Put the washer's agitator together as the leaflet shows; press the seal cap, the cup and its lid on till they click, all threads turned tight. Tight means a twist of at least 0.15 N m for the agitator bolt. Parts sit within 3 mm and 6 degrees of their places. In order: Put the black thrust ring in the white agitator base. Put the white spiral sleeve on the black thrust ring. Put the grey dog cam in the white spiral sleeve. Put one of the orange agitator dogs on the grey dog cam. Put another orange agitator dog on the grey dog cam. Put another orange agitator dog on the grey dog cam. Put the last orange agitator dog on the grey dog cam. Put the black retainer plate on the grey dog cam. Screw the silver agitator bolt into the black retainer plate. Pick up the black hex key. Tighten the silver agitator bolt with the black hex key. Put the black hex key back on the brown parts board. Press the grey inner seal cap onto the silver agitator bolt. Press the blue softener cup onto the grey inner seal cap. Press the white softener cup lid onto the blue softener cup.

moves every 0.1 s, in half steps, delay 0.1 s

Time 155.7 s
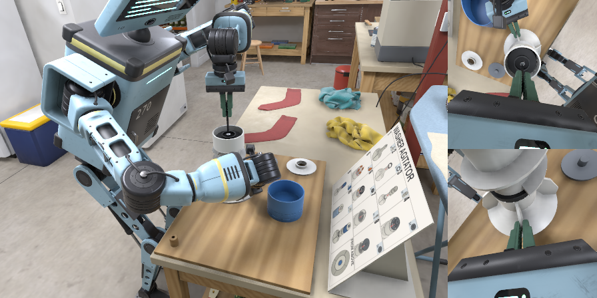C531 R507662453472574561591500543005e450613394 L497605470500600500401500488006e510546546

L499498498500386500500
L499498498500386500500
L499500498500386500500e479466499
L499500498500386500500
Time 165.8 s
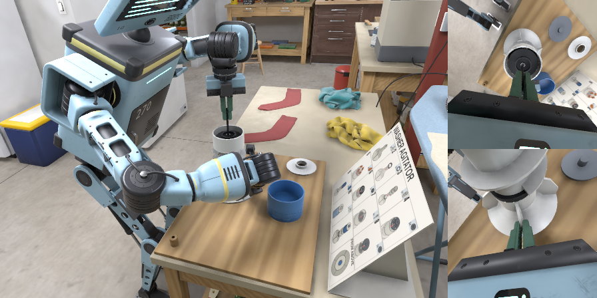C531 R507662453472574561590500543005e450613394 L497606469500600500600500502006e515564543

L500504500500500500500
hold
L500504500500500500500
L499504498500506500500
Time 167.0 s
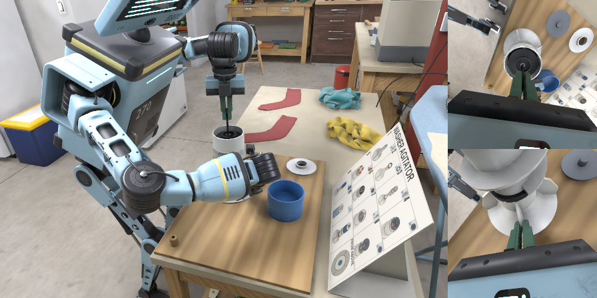C531 R507662453472574561590500543005e450613394 L497606469500600499600500494006e515564543

L500488500501490502500
L499488498500450500500
L500496500500408500500
L502500499500390500500
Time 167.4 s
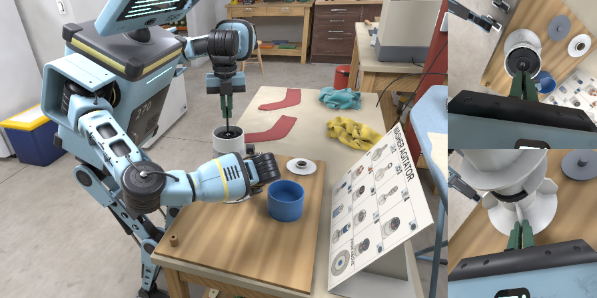C531 R507662453472574561590500543005e450613395 L497605469500600500598500521006e515562543

L503500500500386500500e495480504
L501500502500386500500
L501498502500386500500
L501500502500384500500
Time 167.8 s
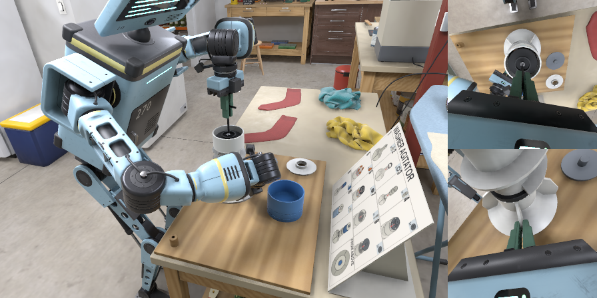C531 R507662453472574561590500543005e450613395 L497605469500600500547500588006e514558544

L500498500500384500500e495478507
L500500500499386498500
L501498502499386498500
L501498502498386501500e494476505
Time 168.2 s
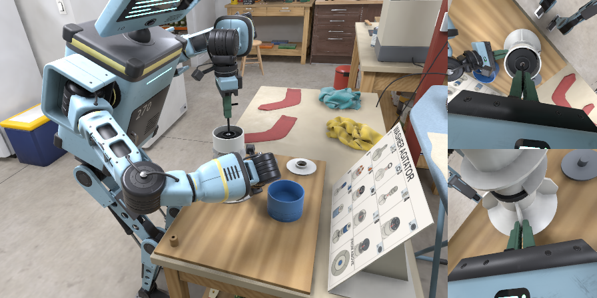C531 R507662453472574561590500543005e450613394 L497605469500600500462500593006e513554545

L498500501498386501500
L498500501500386500500
L498500501500386500500
L500500500500384500500e487468503
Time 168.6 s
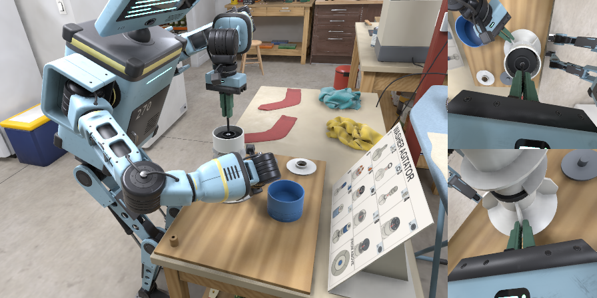C531 R507662453472574561590500543005e450613394 L497605469500600500405500530006e511548546

L500500500500384500500
L497498500500386500500
L497500500500386500500
L499498498499386498500e480466501
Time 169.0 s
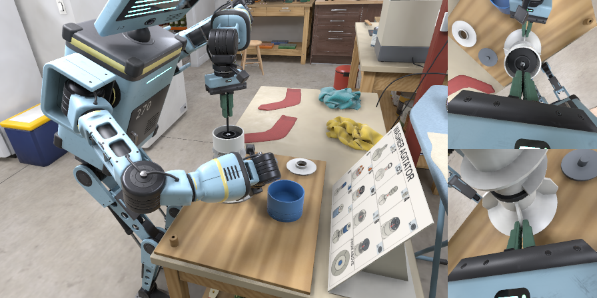C531 R507662453472574561590500543005e450613395 L497605469500600500416500446006e508542546

L499498498497386500500
L499498498498386501500
L499500498501388502500
L500500497500398500500e474468493
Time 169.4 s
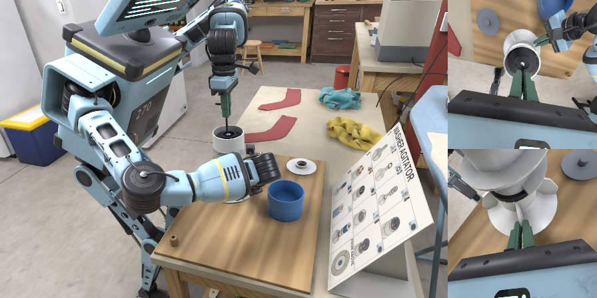C531 R507662453472574561590500543005e450613394 L497605469500600500488500401006e504535545

L500498497500412500500
L500498500500438500500
L500500500500462500500
L500500500500482500500
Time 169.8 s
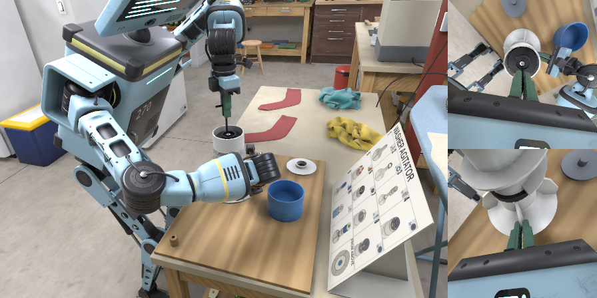C531 R507662453472574561590500543005e450613394 L497605469500600500544500410006e500530544

hold
L500502500
L500506500
L500510500
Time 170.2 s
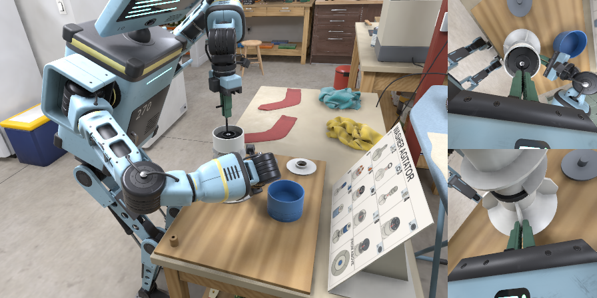C531 R507662453472574561590500543005e450613394 L497605469500600500549500413006e500530544

L500512500
hold
L500502500
hold
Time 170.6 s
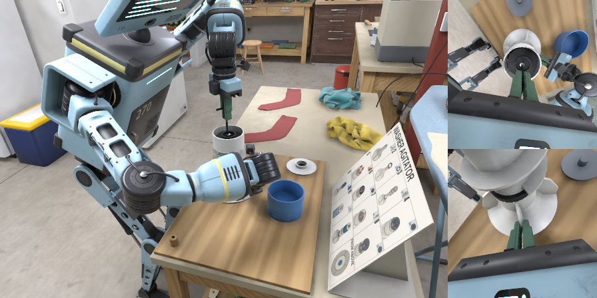C531 R507662453472574561590500543005e450613394 L497607469500600500548500413006e500531543

hold
L500500500500514500500
L500500500500528500500
L500500500500534500500
L500500500500534500500
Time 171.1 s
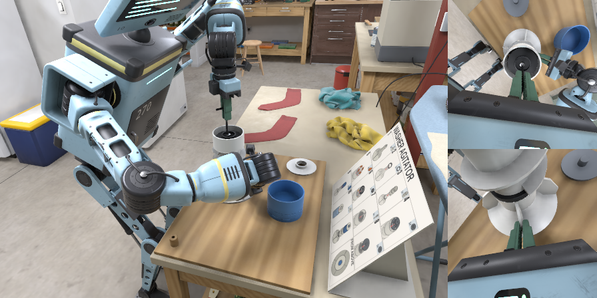C531 R507662453472574561590500543005e450613394 L497607469500600500536500407006e501533544

L498500501500534500500
L501500502500534500500
L500500500500532500500
L500500500500532500500
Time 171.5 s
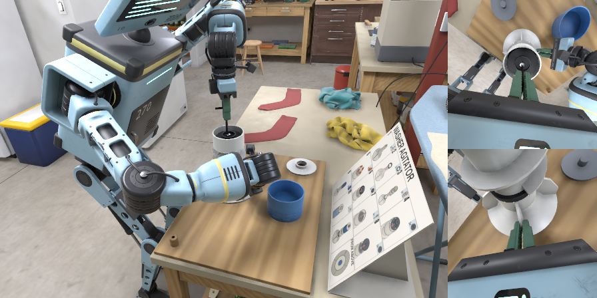C531 R507662453472574561590500543005e450613394 L497607469500600500510500401006e503535544

L500500500500534500500
L500500500500534500500
L500500500500534500500
L501500502500534500500
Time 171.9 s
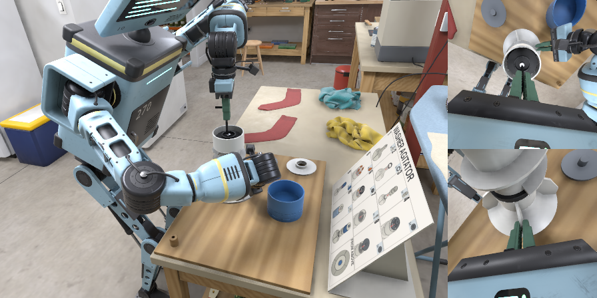C531 R507662453472574561590500543005e450613394 L497607469500600500484500401006e505537545

L500500500500532500500
L500500500500532500500
L500502500500534500500
L500500500500534500500e503504500
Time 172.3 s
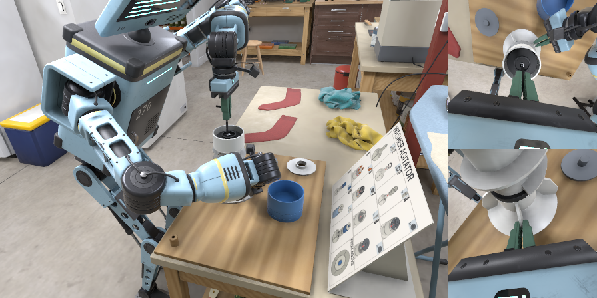C531 R507662453472574561590500543005e450613394 L497607469500600500460500408006e507540545

L500500500500532500500
L500500500500532500500
L501500502500534500500
L501502502500534500500
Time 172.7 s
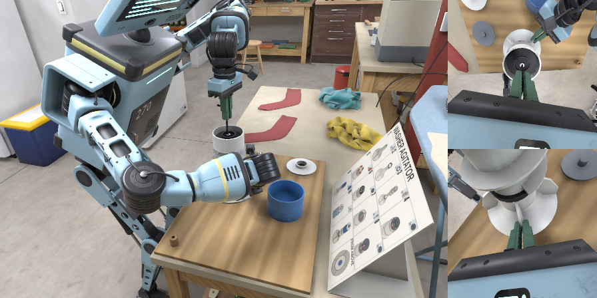C531 R507662453472574561590500543005e450613394 L497607469500600500438500422006e508541546

L500500500502534499500
L500500500502534499500
L500502500500532500500
L500502500500532500500
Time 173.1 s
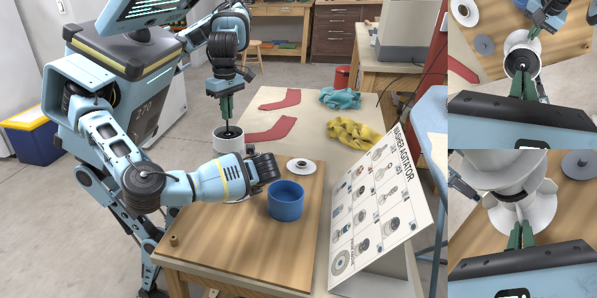C531 R507662453472574561590500543005e450613394 L497607469500600500418500443006e509543546

L500502500500534500500
L500502500500534500500
L500502500500532500500
L500502500500532500500
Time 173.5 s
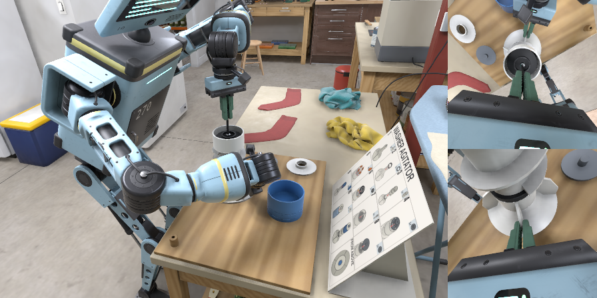C531 R507662453472574561590500543005e450613394 L497607469500600500407500463006e510545546

L501502502500534500500
L501502502500534500500
L500502500501534502500
L500502500503534500500
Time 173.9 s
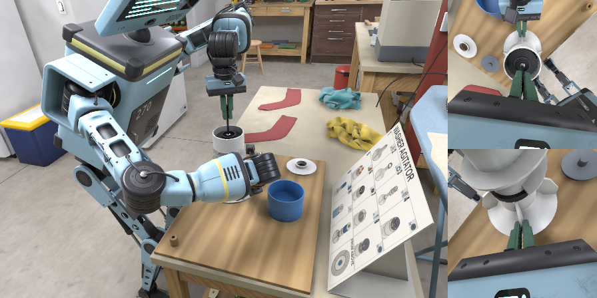C531 R507662453472574561590500543005e450613394 L497607469500600499401500489006e511548546

L500502500502532499500e500500500
L500502500500532500500
L502502499500534500500
L502502499500534500500
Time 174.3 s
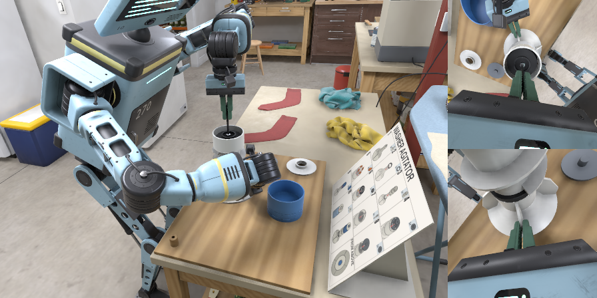C531 R507662453472574561590500543005e450613395 L497607469500600500401500514006e511548545

L500502500500532500500
L500502500500532500500
L500502500500534500500
L502502499500534500500
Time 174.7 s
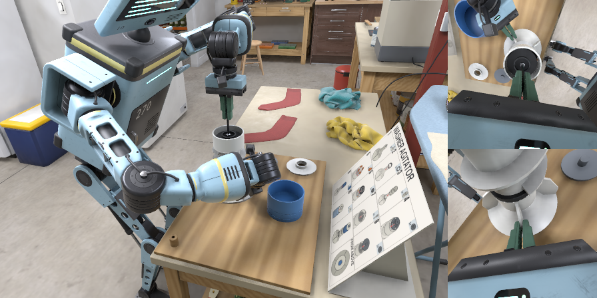C531 R507662453472574561590500543005e450613395 L497607469500600500408500539006e512550545

L502502499500534500500
L500502500500534500500
L500502500500532500500
L500502500500532500500
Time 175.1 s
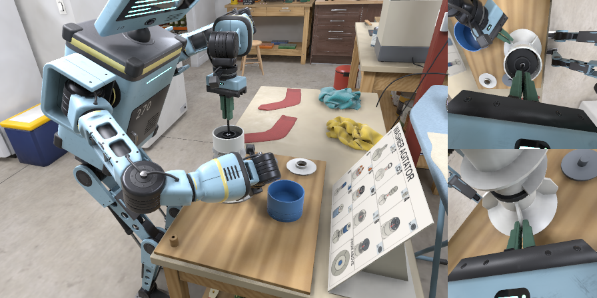C531 R507662453472574561590500543005e450613395 L497607469500600500421500562006e513552545

L502502499500534500500
L502502499500534500500
L500502500500534500500
L500502500500534500500
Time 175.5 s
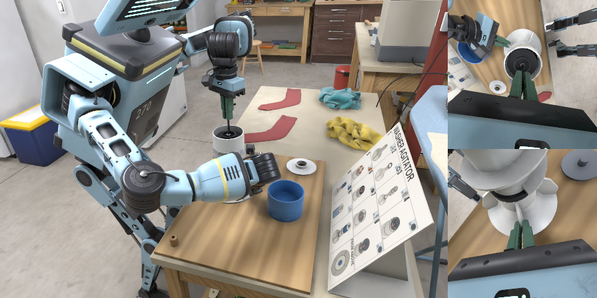C531 R507662453472574561590500543005e450613395 L498607469500600500440500580006e513554545

L500502500500532500500
L502502499500532500500
L502502499500534500500e499498498
L500502500500534500500
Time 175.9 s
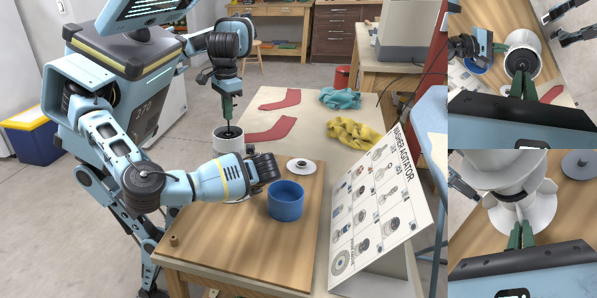C531 R507662453472574561590500543005e450613394 L498607469500600500466500594006e514555545

L499502498500532500500
L499502498500532500500
L499502498500534500500
L500502500500534500500
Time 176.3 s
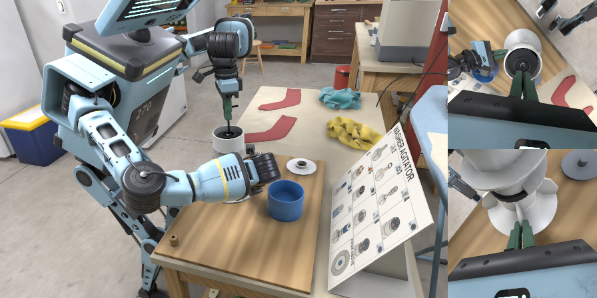C531 R507662453472574561590500543005e450613394 L498607469500600500487500599006e514556545

L500502500500534500500
L500502500500534500500
L500502500500534500500
L499502498500532500500
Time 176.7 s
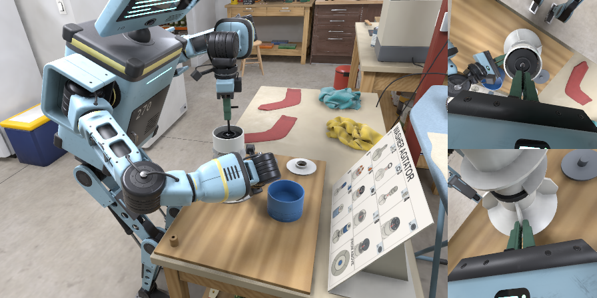C531 R507662453472574561590500543005e450613394 L498607469500600500517500599006e514558545

L499502498501532502500
L499502498501534502500
L500502500500534500500
L500502500500534500500
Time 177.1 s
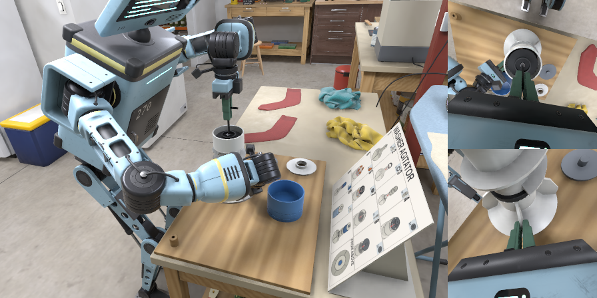C531 R507662453472574561590500543005e450613394 L497607469500600500539500592006e515559544

L500502500500532500500
L499502498500532500500
L499502498500534500500
L499502498500534500500
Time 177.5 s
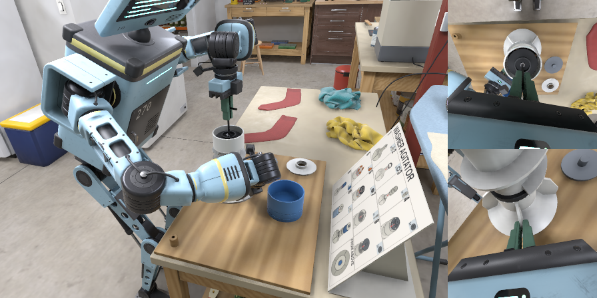C531 R507662453472574561590500543005e450613394 L497607469500600500561500579006e515560544

L499502498500534500500
L497502500500534500500
L498504501500534500500
L500504500500532500500
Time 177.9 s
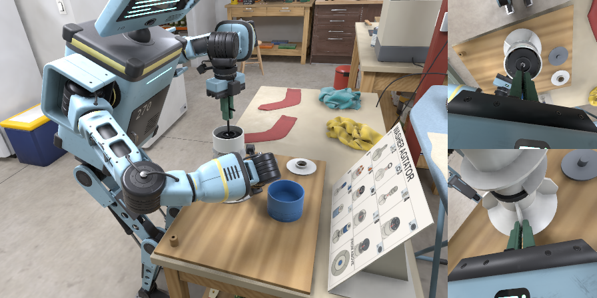C531 R507662453472574561590500543005e450613394 L497606469500600500579500561006e515562544

L500504500501532502500
L499504498501534502500
L499504498500534500500e500500500
L498504501500534500500
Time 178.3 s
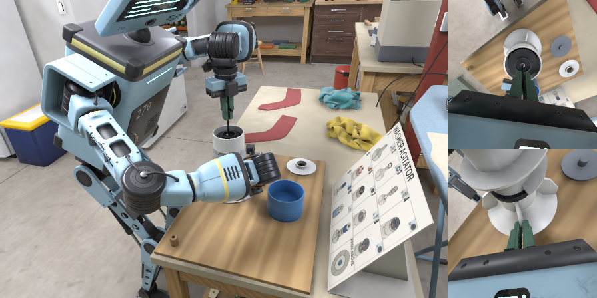C531 R507662453472574561590500543005e450613394 L497606469500600500592500539006e515562543

L498504501500534500500
L500504500500534500500
L500504500500534500500
L500504500502530499500
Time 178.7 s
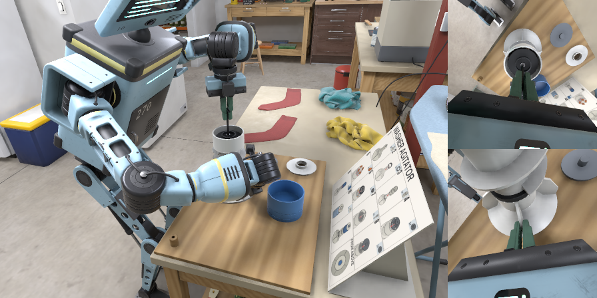C531 R507662453472574561590500543005e450613394 L497606469500600500599500513006e515563543

L498504501502518499500
hold
hold
L500504500501506502500
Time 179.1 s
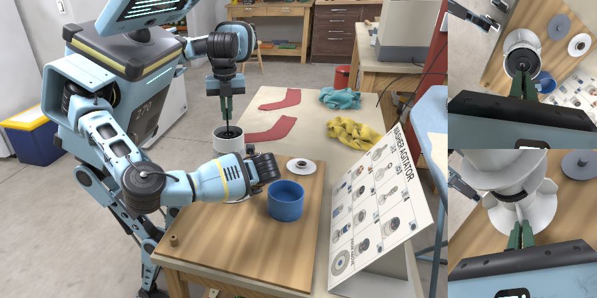C531 R507662453472574561590500543005e450613394 L497606469501600500600499502006e515563543

L500504500501510502500
L499504498500506500500
L497504500500502500500
hold
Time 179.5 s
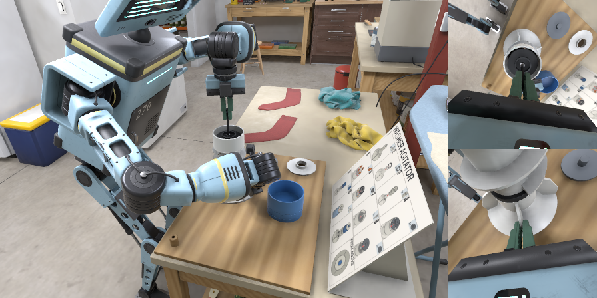C531 R507662453472574561590500543005e450613394 L497606469500600500600500497006e515564543

hold
L500494500
L500488500501492502500
L499488498500450500500
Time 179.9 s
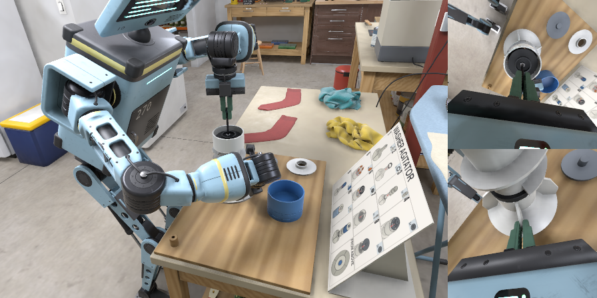C531 R507662453472574561590500543005e450613394 L497605469500600500600500499006e515563543

L500496500500408500500
L503500500500390500500e497482505
L503500500500386500500
L500498500499384498500
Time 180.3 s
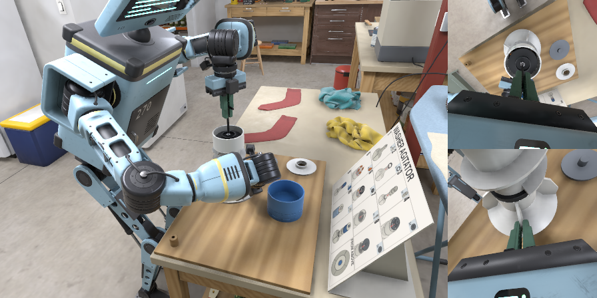C531 R507662453472574561590500543005e450613394 L497605469500600501572500569006e514559543

L500500500499384498500
L501500502498386501500e496478508
L501500502498386501500
L501498502500386500500
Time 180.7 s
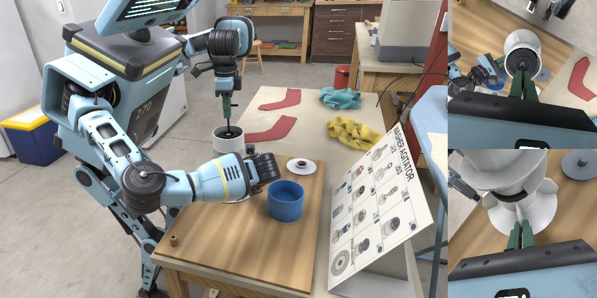C531 R507662453472574561590500543005e450613394 L497605469500600500492500600006e514555545

L501498502500386500500
L501500502500386500500e492474506
L498500501500384500500
L498498501500384500500
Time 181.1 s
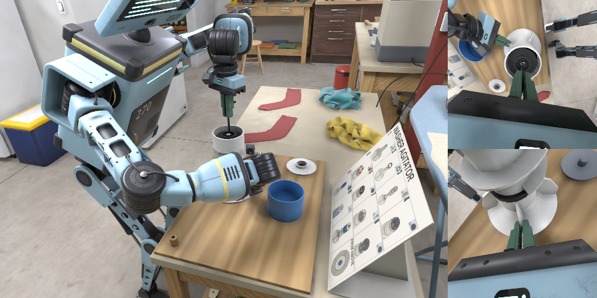C531 R507662453472574561590500543005e450613394 L497605469500600500418500557006e512550545

L498500501499386498500
L498500501499386498500e488470504
L499498498498386501500
L499498498498386501500
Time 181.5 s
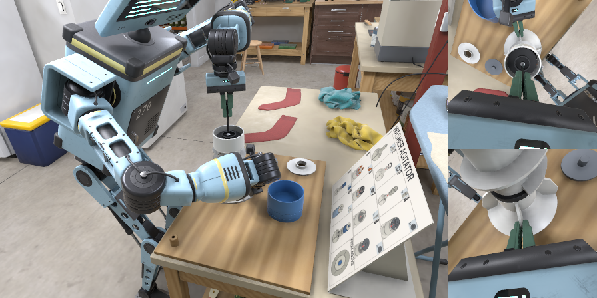C531 R507662453472574561590500543005e450613395 L497605469500600500403500474006e510544546

L499500498500386500500e482468500
L499500498500386500500
L499500498500384500500
L500498500500384500500e476466496
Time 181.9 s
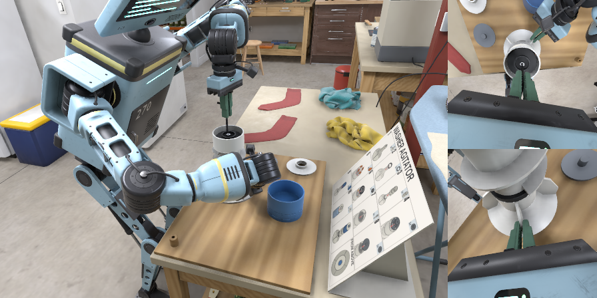C531 R507662453472574561590500543005e450613394 L497605469500600500469500405006e505537545

L499498498498388501500
L499498498498398501500
L499500498500414500500
L502500499500438500500
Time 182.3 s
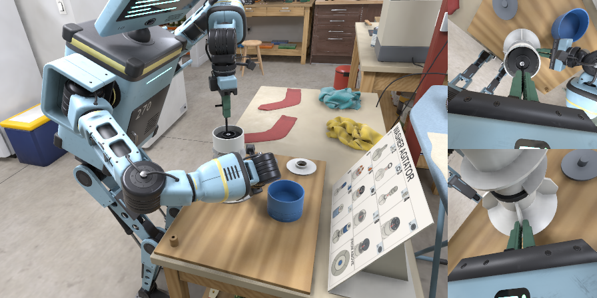C531 R507662453472574561590500543005e450613394 L497605469500600500534500406006e500531544

L502500499500462500500e503504500
L500500500500482500500
hold
L500502500
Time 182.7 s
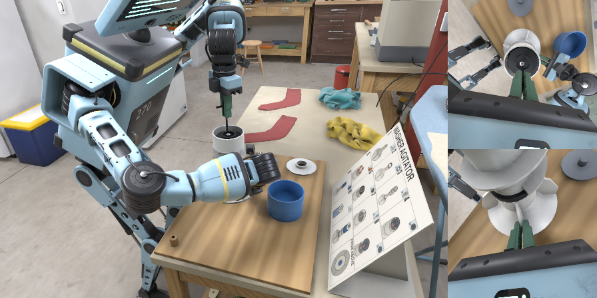C531 R507662453472574561590500543005e450613394 L497605469500600500551500414006e501531544

L500504500
L500508500
L500512500
hold
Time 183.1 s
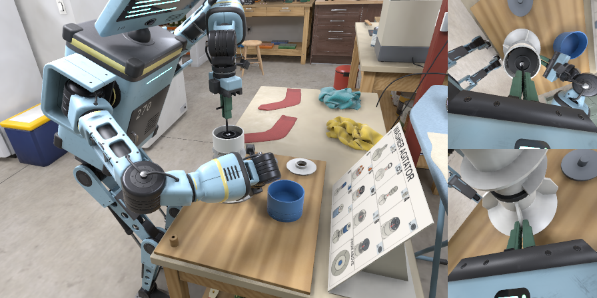C531 R507662453472574561590500543005e450613394 L497607469500600500550500414006e501532544

hold
hold
L500498500
L500494500
L503496503500504500500
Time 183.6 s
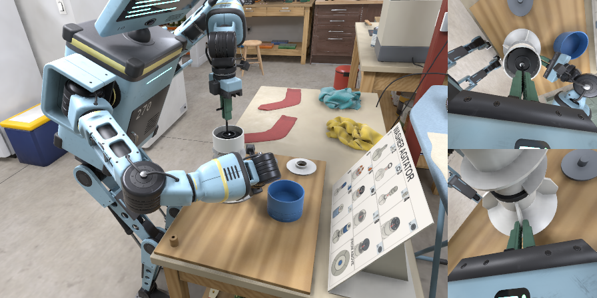C531 R507662453472574561590500543005e450613394 L497606469500600500550500414006e501532544

L504498505500508500500
L504500505501506502500
hold
hold
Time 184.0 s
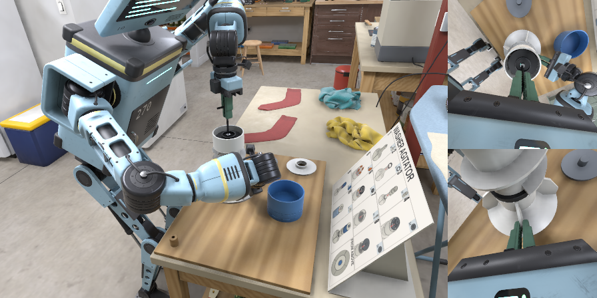C531 R507662453472574561590500543005e450613394 L497606470500600500547501412006e502533545

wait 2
L500500497
L500502497
L500504497
L500504500
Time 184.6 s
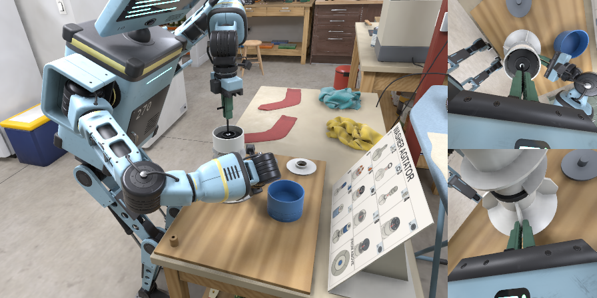C531 R507662453472574561590500543005e450613394 L498606469500600501547501412006e502533544

L500508500
L500510500
L500510500
hold
L500510500500502500500
hold
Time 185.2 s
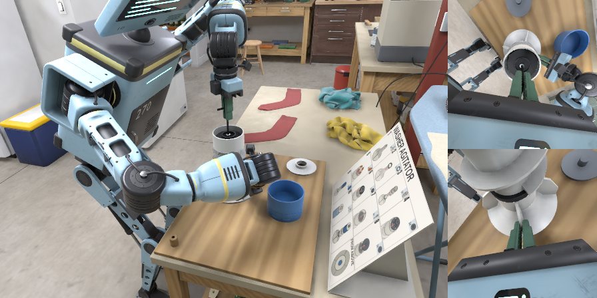C531 R507662453472574561590500543005e450613394 L497607469500600500547500412006e502533544

L500510500500500500500
hold
hold
L500508500
L501504502
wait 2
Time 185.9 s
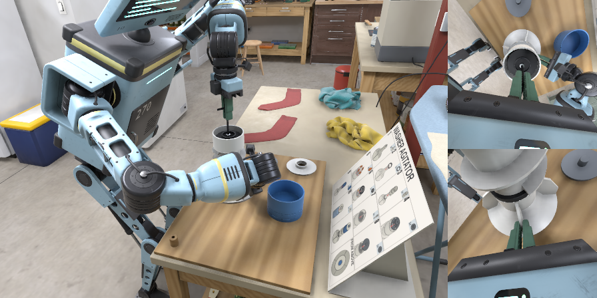C531 R507662453472574561590500543005e450613394 L498607469500600500547500411006e502533545

hold
L500506500
L500508500
L500510500
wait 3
L501506502
L500504503
L500502503
hold
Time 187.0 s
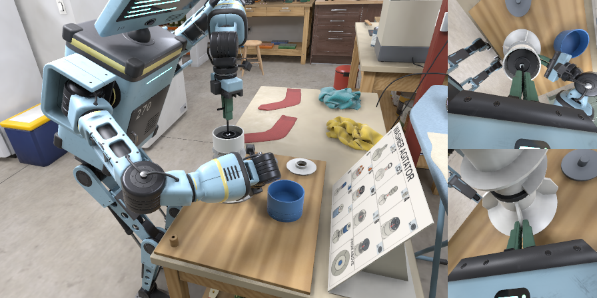C531 R507662453472574561590500543005e450613394 L497607469500600500547500412006e502533545

hold
hold
L500502500
L500504500
L498506501
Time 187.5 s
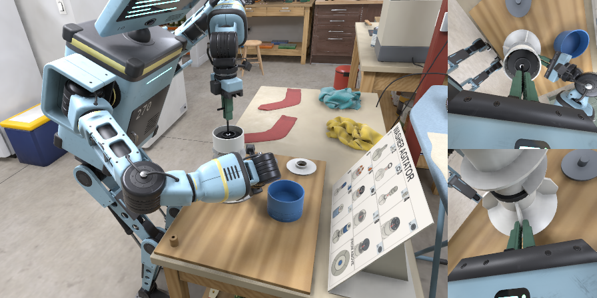C531 R507662453472574561590500543005e450613394 L498607470500600500547500411006e502533544

L498506501
hold
hold
hold
L500502500500514500500
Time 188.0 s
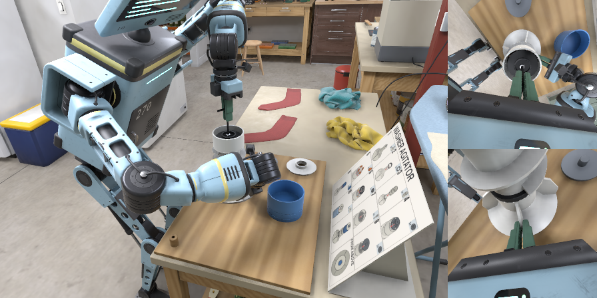C531 R507662453472574561590500543005e450613394 L497608470500600500547500411006e502533544

L500502500500530500500
L500502500501534502500
L500502500501534502500
L500502500500534500500
